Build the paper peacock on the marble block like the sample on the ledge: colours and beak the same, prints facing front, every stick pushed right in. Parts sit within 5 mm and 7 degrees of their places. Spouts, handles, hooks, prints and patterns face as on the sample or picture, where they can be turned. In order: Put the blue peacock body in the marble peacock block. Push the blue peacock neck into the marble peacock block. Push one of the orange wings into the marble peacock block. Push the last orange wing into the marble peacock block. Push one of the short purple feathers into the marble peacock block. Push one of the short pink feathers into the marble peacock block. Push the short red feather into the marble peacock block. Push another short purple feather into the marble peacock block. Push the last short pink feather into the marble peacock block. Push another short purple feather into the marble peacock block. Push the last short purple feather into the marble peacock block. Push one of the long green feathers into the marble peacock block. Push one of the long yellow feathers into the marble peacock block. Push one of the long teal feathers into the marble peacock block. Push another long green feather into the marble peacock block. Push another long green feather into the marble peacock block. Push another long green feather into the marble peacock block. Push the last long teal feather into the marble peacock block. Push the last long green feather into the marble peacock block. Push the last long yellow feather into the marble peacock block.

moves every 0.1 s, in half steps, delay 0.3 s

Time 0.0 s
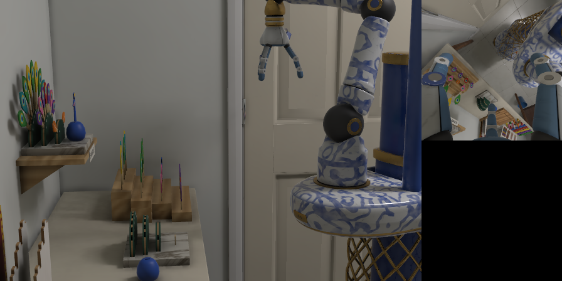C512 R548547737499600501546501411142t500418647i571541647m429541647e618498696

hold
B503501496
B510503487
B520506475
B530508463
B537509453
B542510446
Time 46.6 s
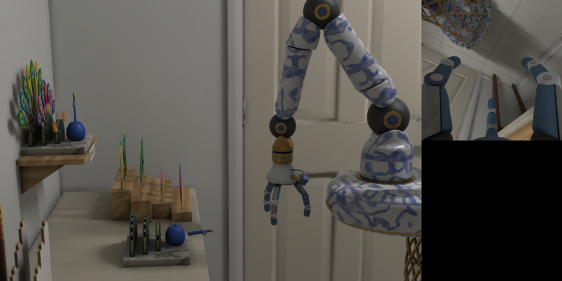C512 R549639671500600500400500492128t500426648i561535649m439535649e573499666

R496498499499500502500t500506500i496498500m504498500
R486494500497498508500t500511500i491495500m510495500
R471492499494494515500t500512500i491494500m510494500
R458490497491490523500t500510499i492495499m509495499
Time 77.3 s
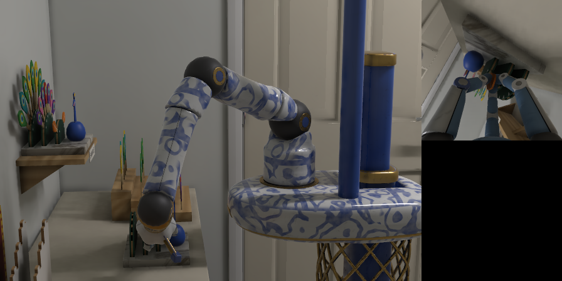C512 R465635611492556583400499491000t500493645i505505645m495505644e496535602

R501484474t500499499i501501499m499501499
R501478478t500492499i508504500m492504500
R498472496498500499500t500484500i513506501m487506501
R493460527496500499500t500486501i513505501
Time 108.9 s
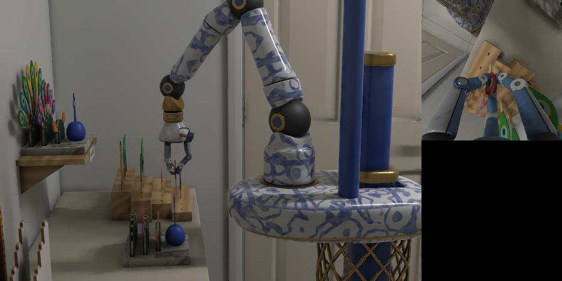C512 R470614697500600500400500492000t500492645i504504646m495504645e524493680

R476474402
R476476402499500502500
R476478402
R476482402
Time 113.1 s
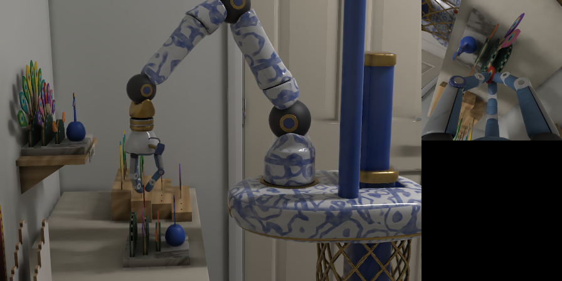C512 R455607630497600499400497491012t500484646i510507646m490508645e514494658

R513490595
R516502602498500499500t500501500
R519510602498500499500
R518514599498500499500
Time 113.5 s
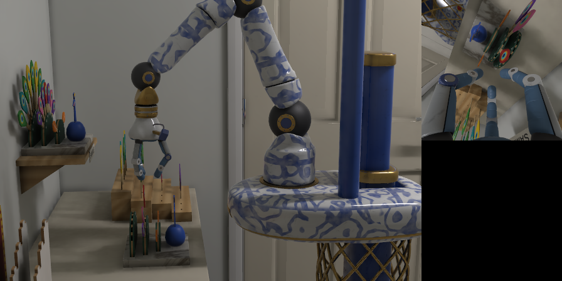C512 R457601643497600498400497491035t500474647i522513647m479512647e521491661

R518518599498500499500
R518524599497500498500
R517526600e493508544
R517524598498502499500
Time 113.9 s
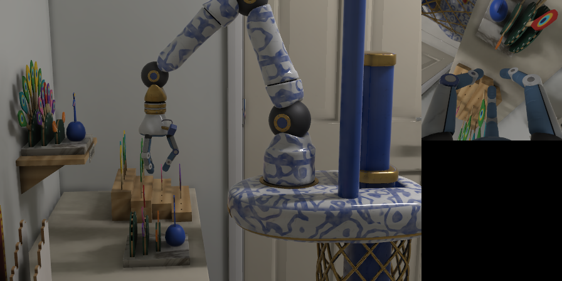C512 R461603665498600496400497491035t500475647i522513647m479513647e526490666

R519526597498502499500
R518526599498500499500
R515524599498500499500
R517522598497500498500
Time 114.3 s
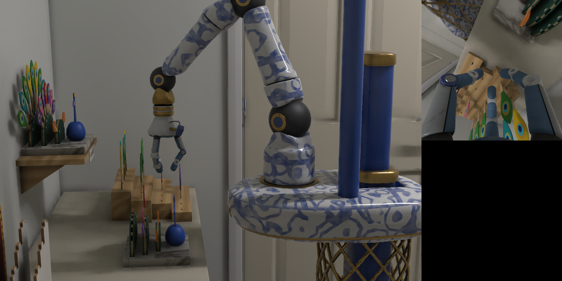C512 R465609687499600494400498491035t500475647i522513647m478513647e525492675

R517520598
R515518596498500499500
R514514588498500499500
R510508566498500499500
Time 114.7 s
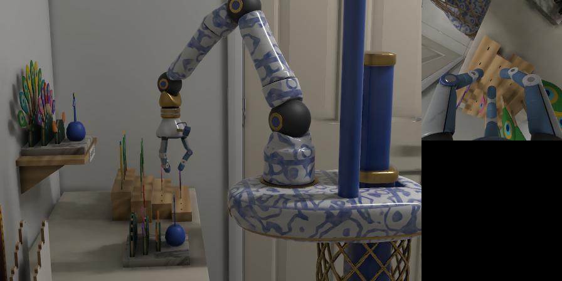C512 R469614709500600491400499491035t500475647i522513647m478513647e523496686

R507504542
R502502521
hold
hold
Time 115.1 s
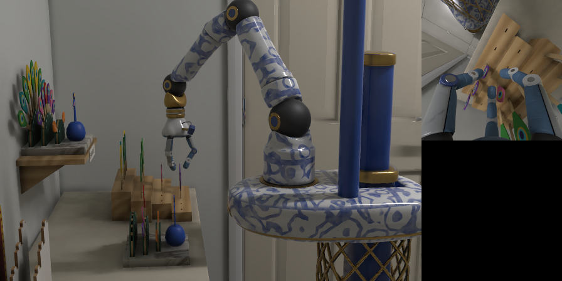C512 R471617725501599489400500491035t500475647i522513647m478513647e522501696

hold
hold
R501512498t500503500i497498500m503498500
R501524498t500505500i496497500m504497500
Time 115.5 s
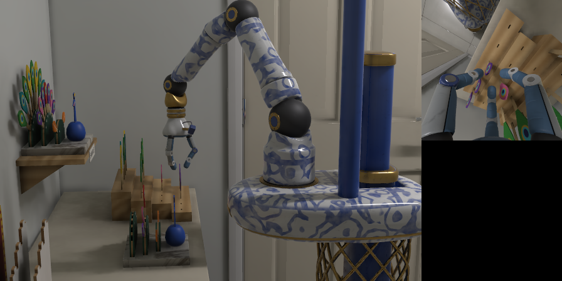C512 R471617727501599490400500491035t500475647i522513647m478513647e522502698

R500534500i496497500m504497500
R501540498t500505500i495497500m505497500
R501540498t500505500i495497500m505497500e492520521
R502536501t500505500i495497500m505497500
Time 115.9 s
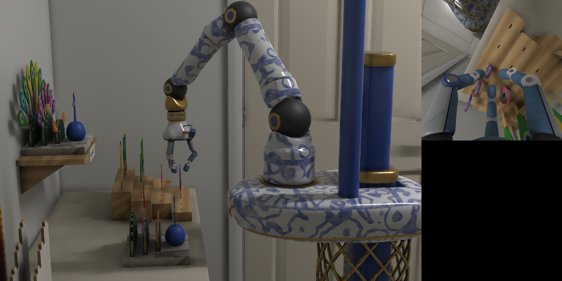C512 R472620727501599490400500491028t500478647i519511647m481511647e521503699

R502530501t500505500i495497500m505497500
R501520498t500505500i495497500m505497500
R501510498t500505500i495497500m505497500
R503502500t500505500i495497500m505497500
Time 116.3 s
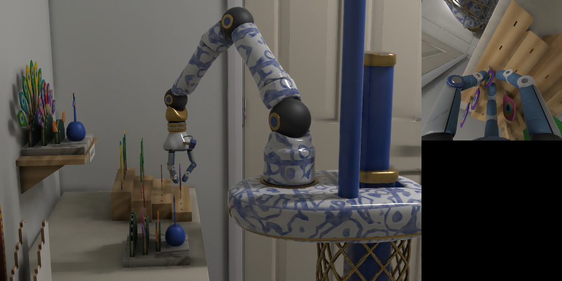C512 R472629727501599489400500491016t500484647i514508647m486508647e519507703

Rt500505500i495497499m505497499
Rt500499500i494497499m501499499
Rt500507497i492495495m508495495
R502496501t500519488i478486483m523486483
